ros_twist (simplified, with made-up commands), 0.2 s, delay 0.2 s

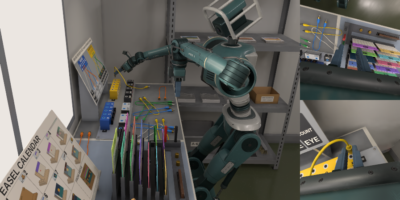R 673 -514 121, 80 -15 -59, -18 -98 1, 14. L 310 254 301, 0 0 -100, 0 100 0, 32. Base. Camera 427 1469 807, 0 -91 -41, -100 -1 2

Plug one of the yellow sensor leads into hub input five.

right_twist: {linear: {x: 0.000, y: 0.000, z: 0.000}, angular: {x: 0.00, y: 0.00, z: 0.00}}
right_gripper: {position: 0.006}
left_twist: {linear: {x: 0.000, y: 0.000, z: 0.000}, angular: {x: 0.00, y: 0.00, z: 0.00}}
left_gripper: {position: 0.032}
cmd_vel: {linear: {x: 0.000, y: 0.000}, angular: {z: 0.00}}
